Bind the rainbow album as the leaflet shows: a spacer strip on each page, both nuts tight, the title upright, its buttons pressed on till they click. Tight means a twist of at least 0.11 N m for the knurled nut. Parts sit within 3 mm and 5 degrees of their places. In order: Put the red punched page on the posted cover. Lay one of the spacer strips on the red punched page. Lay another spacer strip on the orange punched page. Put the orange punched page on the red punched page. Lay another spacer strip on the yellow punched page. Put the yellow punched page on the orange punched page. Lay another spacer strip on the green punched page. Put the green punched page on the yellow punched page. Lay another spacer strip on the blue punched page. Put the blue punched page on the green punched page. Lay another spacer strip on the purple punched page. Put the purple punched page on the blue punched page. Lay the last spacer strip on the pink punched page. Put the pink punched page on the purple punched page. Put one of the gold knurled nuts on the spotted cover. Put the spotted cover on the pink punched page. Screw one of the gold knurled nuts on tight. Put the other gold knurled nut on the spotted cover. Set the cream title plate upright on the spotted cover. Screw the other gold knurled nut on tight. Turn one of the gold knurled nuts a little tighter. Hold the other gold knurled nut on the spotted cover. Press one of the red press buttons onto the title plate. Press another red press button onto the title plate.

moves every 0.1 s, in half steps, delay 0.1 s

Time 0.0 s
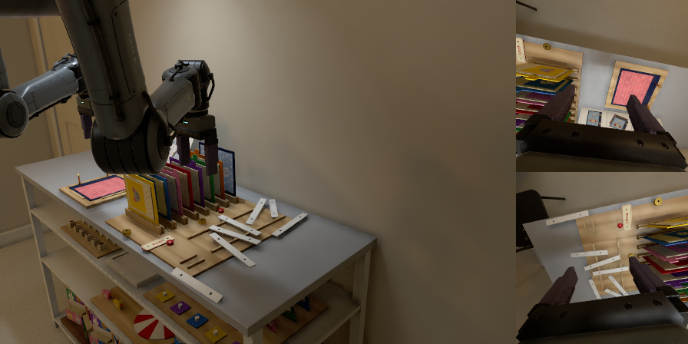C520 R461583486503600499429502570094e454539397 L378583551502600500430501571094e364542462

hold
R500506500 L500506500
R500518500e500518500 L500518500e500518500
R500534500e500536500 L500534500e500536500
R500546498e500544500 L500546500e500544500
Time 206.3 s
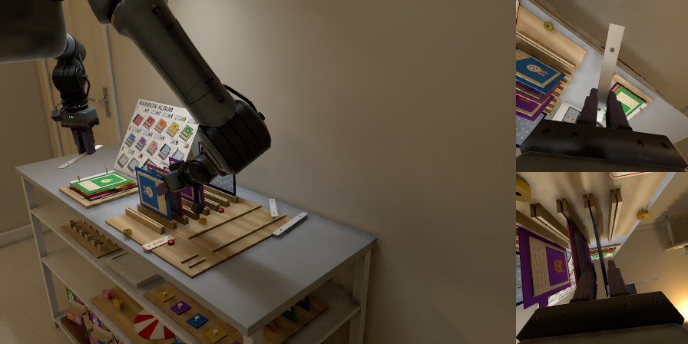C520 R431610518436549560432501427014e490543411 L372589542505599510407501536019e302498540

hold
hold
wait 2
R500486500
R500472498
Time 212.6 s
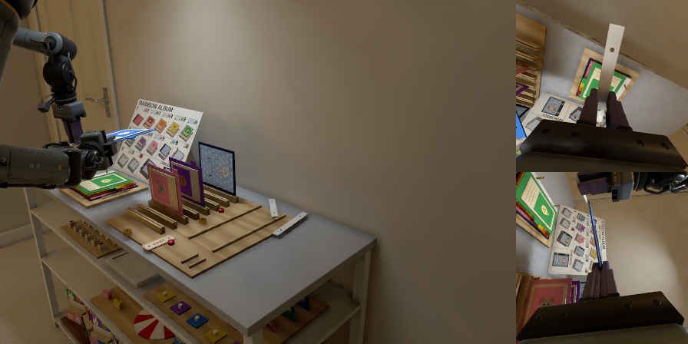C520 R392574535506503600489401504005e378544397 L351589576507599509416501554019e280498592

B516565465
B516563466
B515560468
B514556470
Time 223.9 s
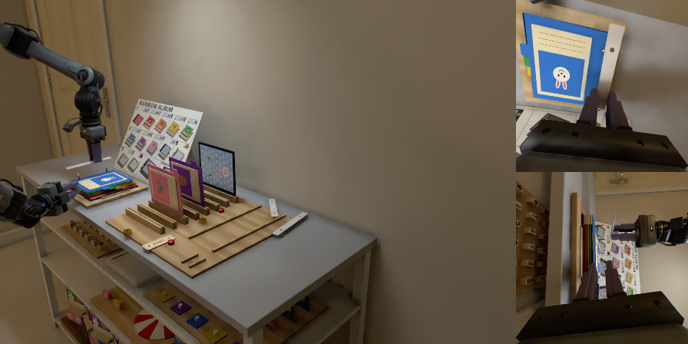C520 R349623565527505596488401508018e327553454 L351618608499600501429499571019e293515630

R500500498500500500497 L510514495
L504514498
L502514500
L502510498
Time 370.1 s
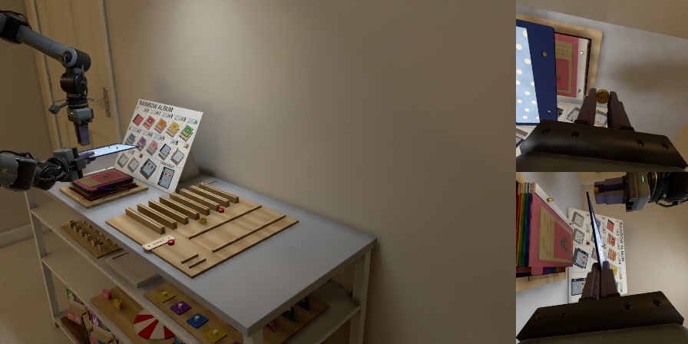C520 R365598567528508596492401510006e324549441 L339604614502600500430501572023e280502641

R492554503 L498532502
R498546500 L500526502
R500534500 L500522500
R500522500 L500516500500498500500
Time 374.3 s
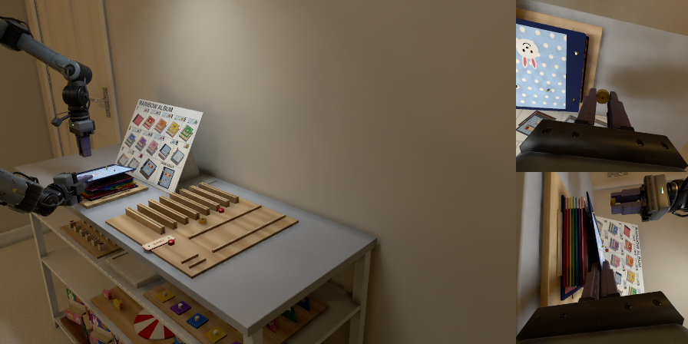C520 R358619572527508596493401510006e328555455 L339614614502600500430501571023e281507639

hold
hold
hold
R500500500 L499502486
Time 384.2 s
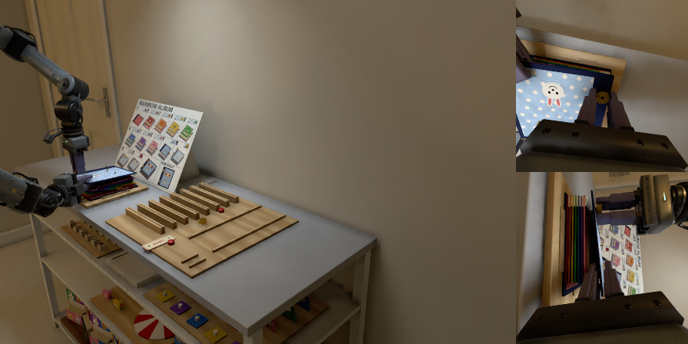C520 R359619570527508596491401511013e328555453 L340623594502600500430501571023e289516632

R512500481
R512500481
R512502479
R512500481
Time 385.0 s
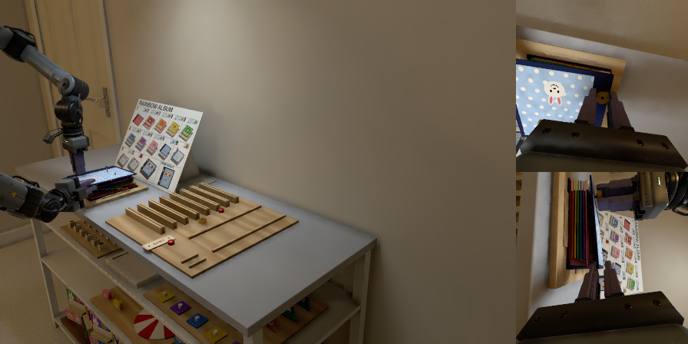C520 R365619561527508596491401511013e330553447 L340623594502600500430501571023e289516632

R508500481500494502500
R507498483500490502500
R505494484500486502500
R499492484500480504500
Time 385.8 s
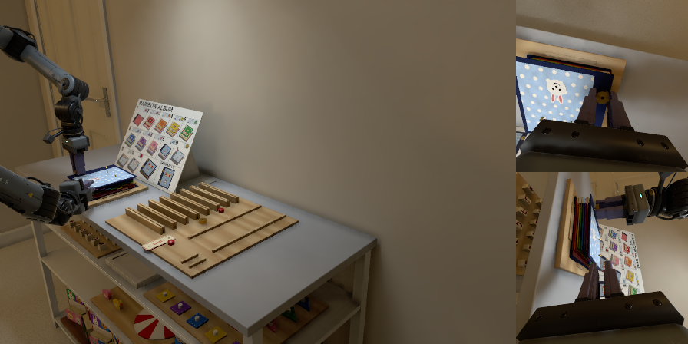C520 R365617554501508600494401508013e345552439 L340623594502600500430501571023e289516632

R497496490500484502500
R498498496502490502500
L500500500
hold
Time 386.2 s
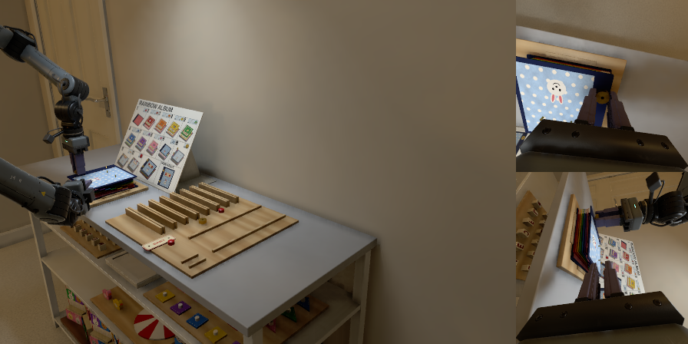C520 R365616552493508599495400507013e351551438 L340623594502600500430501571023e289516632

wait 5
R500498502
hold
R500500500
hold
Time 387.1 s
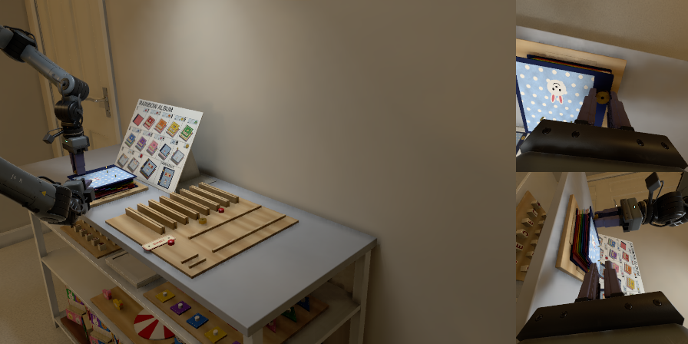C520 R365616552493507599495400507013e350551438 L340623594502600500430501571023e289516632

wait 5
L500500500500504500500
L502500500500534500500
L502500500500570500500
L502502500500586500500
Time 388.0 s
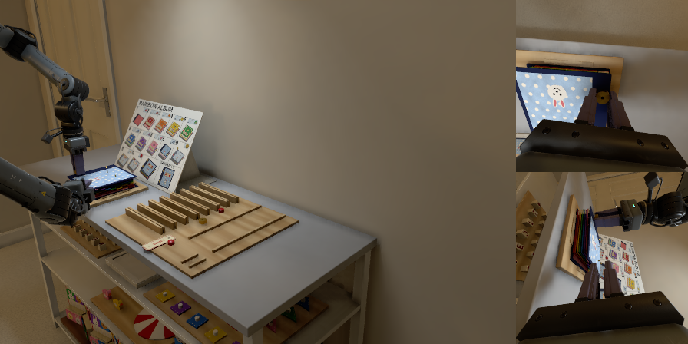C520 R365616552493507599495400507013e351551438 L340623594502600500444501583023e290516632

L500502500500590500500
L500502500500590500500
L500502500500590500500
L502502500500590500500
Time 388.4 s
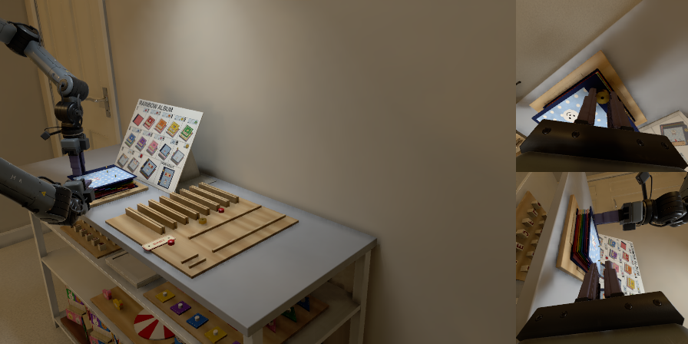C520 R365616552493507599495400507013e350551438 L341624594501600498519502598023e295511633

L502502502500590500500
L502500502500590500500
L502500502502586500500
L502500504502566498500
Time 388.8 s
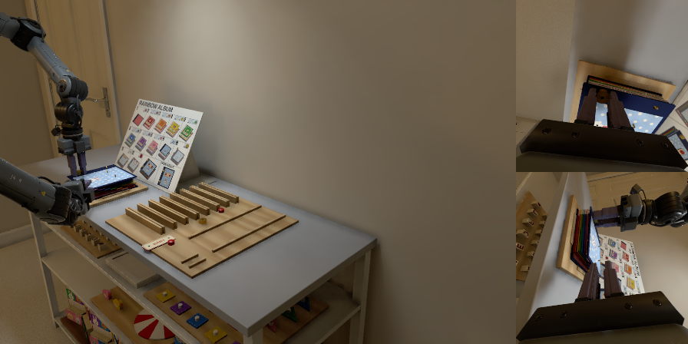C520 R365616552493507599495400507013e350551438 L341624594499600498577502564023e300506632

L504502506500542498500
L504500506502532500500
L504500506502530500500
L504500504502528498506
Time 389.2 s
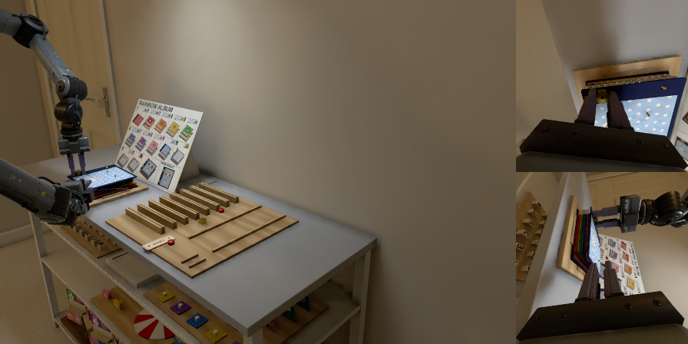C520 R365616552493508599495400507013e350551438 L341624594498600498592503538022e302504632

L504500504502528498500
L506500503500530498506
L506500503500530498500
L506500503500528498506
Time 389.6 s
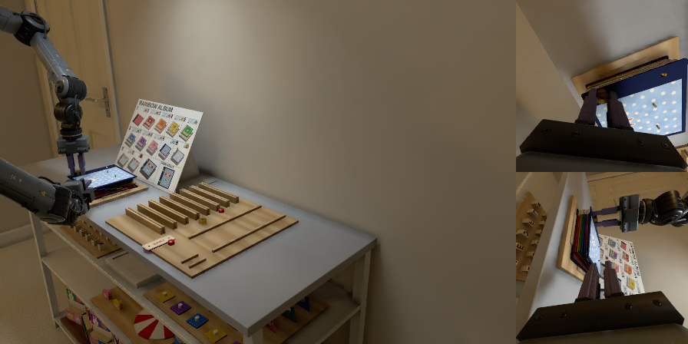C520 R364616552493507599495400507013e350551438 L341624593498600499599502516022e303502632

L506500503500528500500
L506500503502530500500
L506500503502530498500
L508500503500528498500
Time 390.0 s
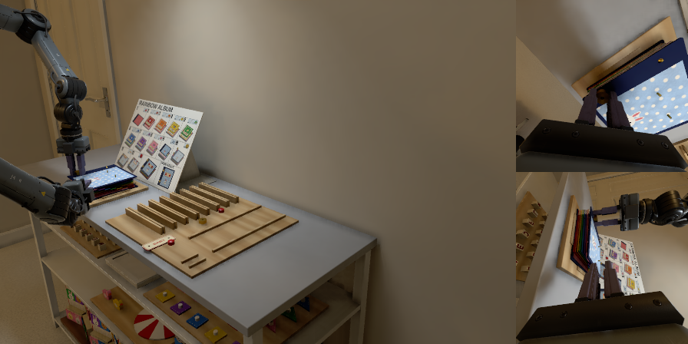C520 R365616552493507599495400507013e350551438 L341624593498600499600502493022e305500631

L508500503500528498500
L508500503500528498500
L506500503502530498500
L508500503502530498500
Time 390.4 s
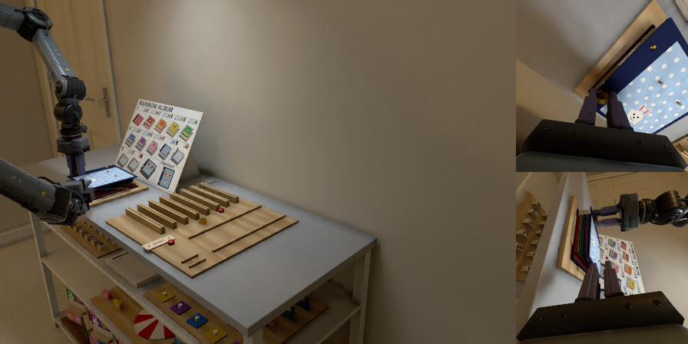C520 R364616552493507599495400507013e350551438 L341624593497600499595502470022e307499631

L508500503500532498500
L508500503500552498500
L508500503500572498500
L508500503500564498500
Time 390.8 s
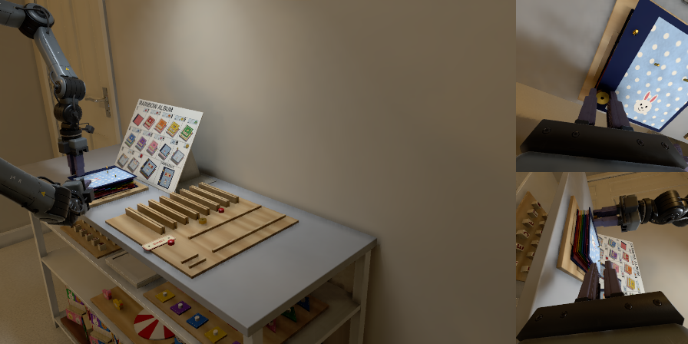C520 R364616552493507599495400507013e350551438 L341625593497600500576502435022e310496629

L508500501500542498500
L508500501502532498500
L510500501502530498500
L510500501500528498500
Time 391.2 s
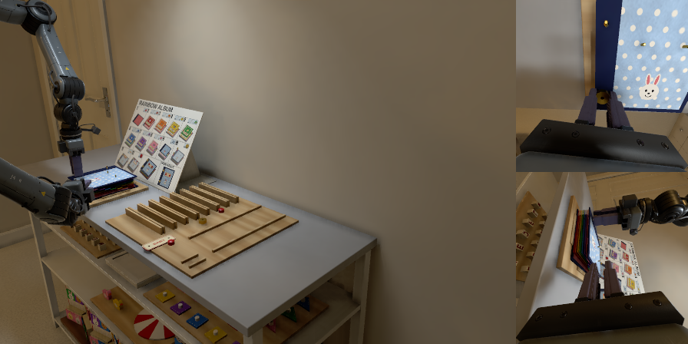C520 R364616552493507599495400507013e350551438 L341625593497600501554502416022e313493628

L508500501500532498500
L508500501500552498500
L508500501500576498500
L508500501500588498500
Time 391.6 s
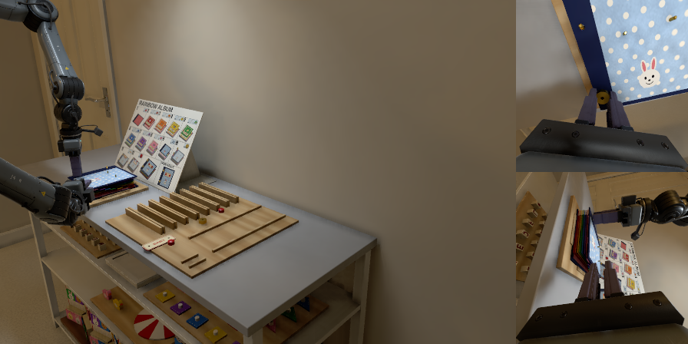C520 R364616552493507599495400507013e350551438 L340625593498600502516502401022e317490626

L510500501500590498500
L510500499498590498500
L508500499498590498500
L508500497500590498500
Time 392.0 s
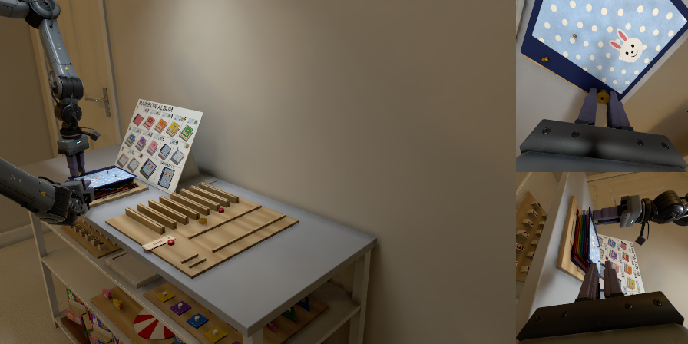C520 R364616552493507599495400507013e350551438 L340625593499600502448501414022e318489624

L508502497498590498500
L508502497498588498500
L508502497498590498500
L506502497498590498500
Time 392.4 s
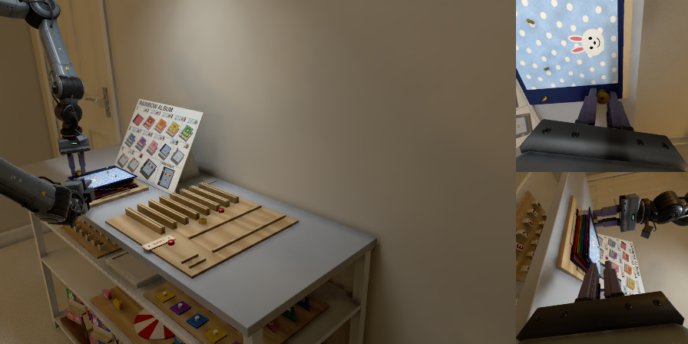C520 R365616552493507599495400507013e350551438 L340625593500600502405501468022e318489624

L506502496500590498500
L506502496500590500500
L506502496498586500500
L504502496498554500500
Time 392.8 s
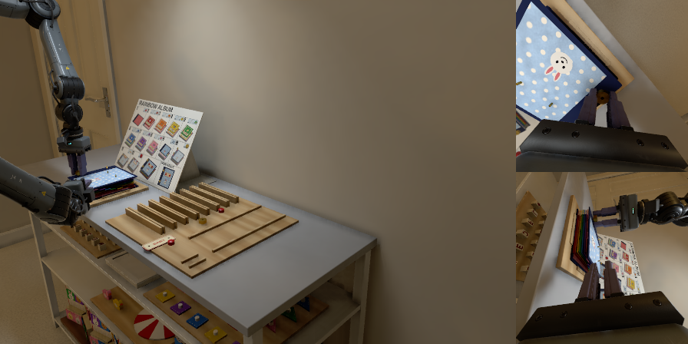C520 R365616552493507599495400507013e351551438 L340625594501600501404501527022e318489624

L502502496500518500500
hold
hold
Le491508507
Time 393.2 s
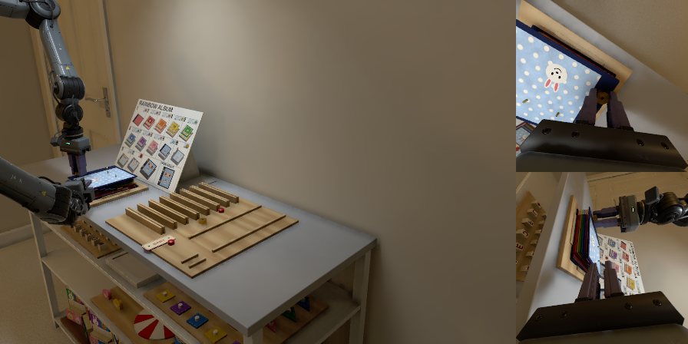C520 R365616552493507599495400507013e351551438 L340625594501600501409501543022e318489624

hold
L502502496500500500515
L502500496500500500511e492506505
hold
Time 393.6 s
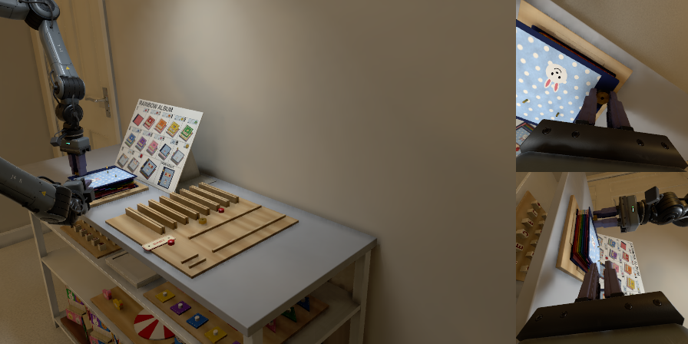C520 R365616552493507599495400507013e351551438 L340625594501600501410501543026e317490625

hold
L500500500
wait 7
L498502502
hold
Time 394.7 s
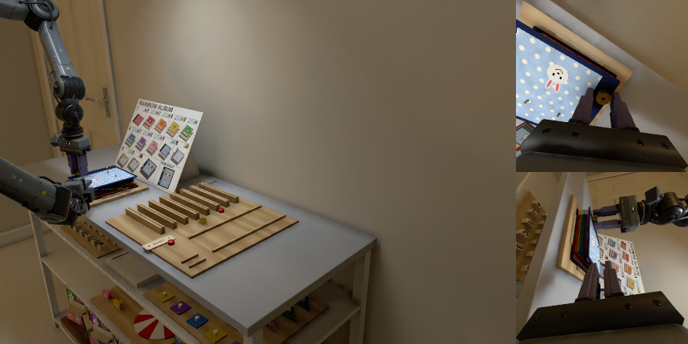C520 R365616552493507599495400507013e351551438 L340625594501600501409501542033e316491626

L500500500
hold
L500500498500496500500
L500498498500462498500e456534528
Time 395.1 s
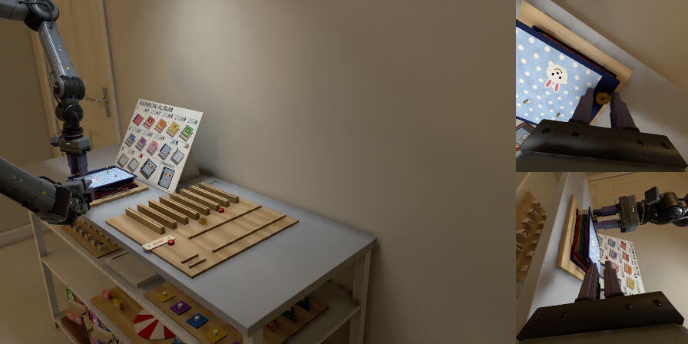C520 R365616552493507599494400507013e351551438 L340625594501600501409501541033e316491626

L500498500500422498500e429556540
L496498502500404500500e428562530
L500496500500402500500e441552517
L500500500500402500500
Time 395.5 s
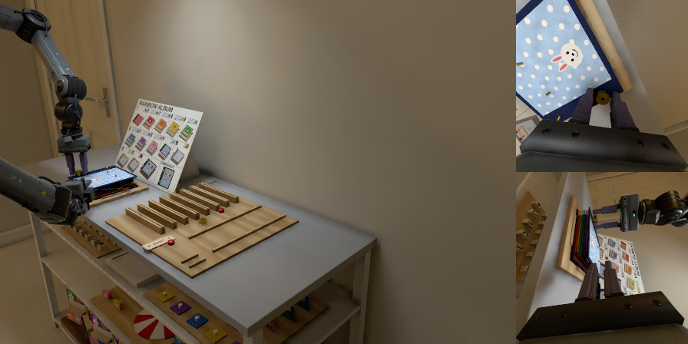C520 R365616552493508599494400507013e351551438 L340624593501600501403501475033e301503632

L500502500500402500500
L498500500500400500500
L500500500500400500500
L500500500500402500500
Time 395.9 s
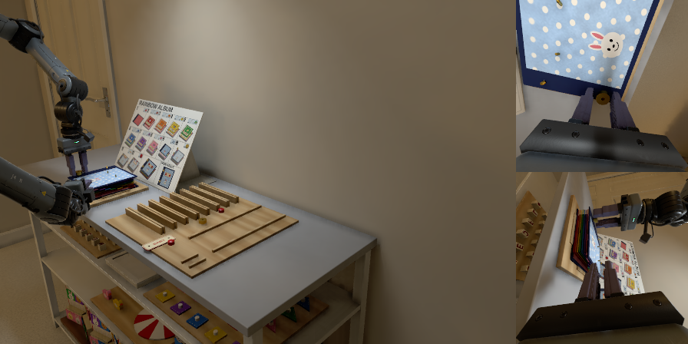C520 R365616552493507599495400507013e351551438 L341624593500600502448501415033e294510633

L500500498500402500500
L500500500502402500500
L500500502502402500500
L500500500500400500500
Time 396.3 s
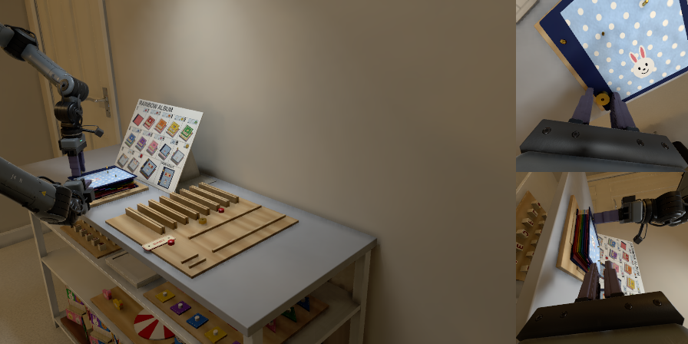C520 R365616552493507599495400507013e351551438 L341624593498600501521502402033e289517632

L500500500500400500500
L500500500500402500500
L500502500500402500500e485518493
L500502500502402500500e492512495
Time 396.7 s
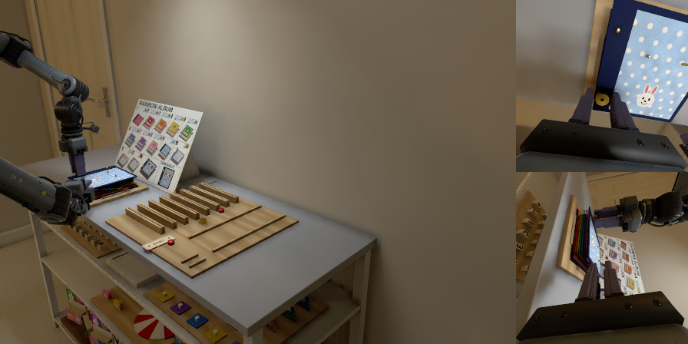C520 R365616552493507599495400507013e351551438 L342624594498600500583502445033e284522630

L502500500502402500500e489516493
L502500498500402500500e483520491
L500500498500406500500
L500500500500440500500
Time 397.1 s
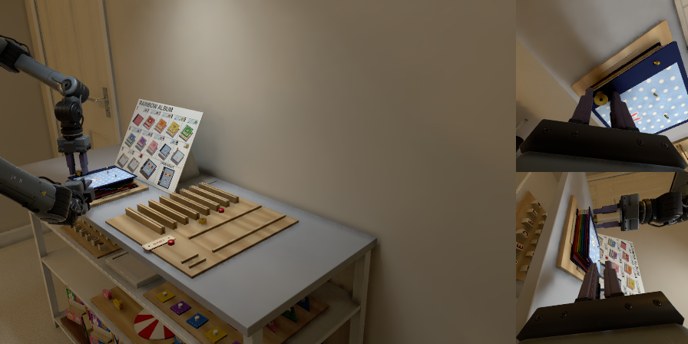C520 R365616552493507599495400507013e350551438 L342624594498600499600502508033e282525628

L500500500500478500500
L500500500
hold
hold
L498500498
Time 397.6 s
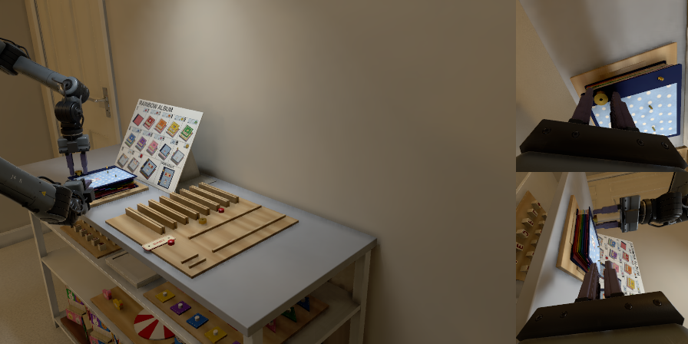C520 R365616552493507599495400507013e351551438 L341624595499600499597502526033e281527627

hold
L498500498
hold
hold
L500500500500500500497
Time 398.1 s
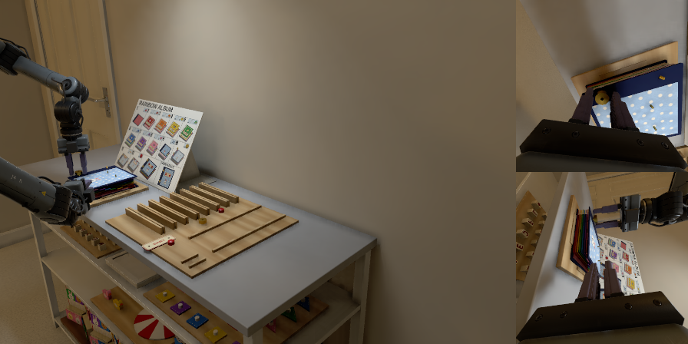C520 R365616552493507599495400507013e350551438 L341624594499600499597502526033e281527627

hold
hold
L500500500500500500497
hold
L500500500500500500497
